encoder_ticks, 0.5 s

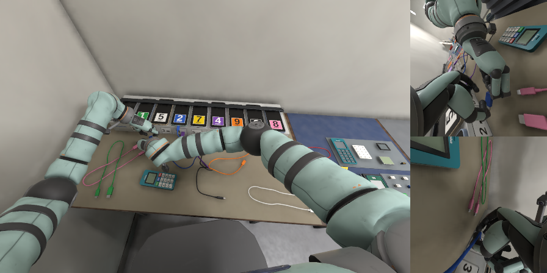R joints 76 9 -86 78 25 -59 37, 528 154 793, 71 -14 -69, 20 98 0, 0, tips 15 31 91, 16 47 92, 6 36 62. L joints 49 28 -17 72 111 -112 -46, 548 154 814, 12 -6 -99, 27 96 -3, 12, tips 14 -22 91, 14 -57 92, 5 -37 54. Torso joints 217. Base. Head -9 46. Camera 154 -10 1329, 57 -10 -82, -15 -99 2
2913,2154,1074,2931,2328,1377,2473,0,15,31,91,16,47,92,6,36,62,2607,2365,1859,2867,3308,775,1523,12,14,-22,91,14,-57,92,5,-37,54,217,0,0,2048,1951,2568

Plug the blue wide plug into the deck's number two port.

2915,2268,1033,3064,2317,1494,2401,0,15,32,90,16,47,92,6,36,62,2619,2408,1853,2918,3372,744,1586,12,14,-21,91,14,-57,92,5,-36,61,217,0,0,2048,1951,2568
